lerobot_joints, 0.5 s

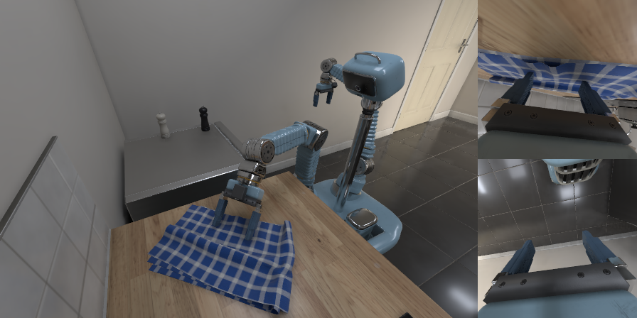R joints -12 12 16 64 -23 113 21, 425 -203 931, 0 0 -100, 0 100 0, 94. L joints 58 -19 -48 76 -24 53 22, -213 679 931, -43 58 -69, -80 -60 0, 89. Torso joints 239. Camera -575 806 1405, 77 -33 -55, -41 -91 -4
{"right_j1.pos": -11.7, "right_j2.pos": 11.5, "right_j3.pos": 16.5, "right_j4.pos": 63.8, "right_j5.pos": -22.8, "right_j6.pos": 113.3, "right_j7.pos": 20.6, "right_grip.pos": 100, "left_j1.pos": 58.2, "left_j2.pos": -18.8, "left_j3.pos": -48.2, "left_j4.pos": 76.1, "left_j5.pos": -23.6, "left_j6.pos": 53.3, "left_j7.pos": 21.8, "left_grip.pos": 95, "t1.pos": 239.0}

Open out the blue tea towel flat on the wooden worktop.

{"right_j1.pos": -11.7, "right_j2.pos": 11.6, "right_j3.pos": 16.5, "right_j4.pos": 63.6, "right_j5.pos": -22.8, "right_j6.pos": 113.4, "right_j7.pos": 20.6, "right_grip.pos": 100, "left_j1.pos": 58.3, "left_j2.pos": -8.9, "left_j3.pos": -54.4, "left_j4.pos": 69.9, "left_j5.pos": -19.8, "left_j6.pos": 52.6, "left_j7.pos": 28.0, "left_grip.pos": 95, "t1.pos": 238.7}
